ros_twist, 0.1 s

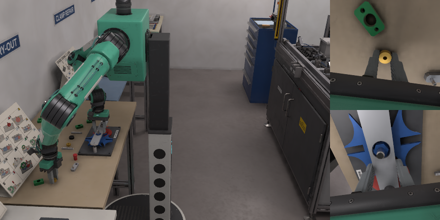R 215 10 71, 0 0 -100, 100 0 0, 41. L 350 389 16, 0 0 -100, -26 -96 0, 22. Base. Camera -230 1693 1009, 4 -90 -43, -100 -5 1

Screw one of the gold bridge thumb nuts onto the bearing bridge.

right_twist: {linear: {x: 0.000, y: 0.000, z: -0.041}, angular: {x: 0.00, y: 0.00, z: 0.00}}
right_gripper: {position: 0.031}
left_twist: {linear: {x: 0.000, y: 0.000, z: 0.000}, angular: {x: 0.00, y: 0.00, z: 0.00}}
left_gripper: {position: 0.000}
cmd_vel: {linear: {x: 0.000, y: 0.000}, angular: {z: 0.00}}
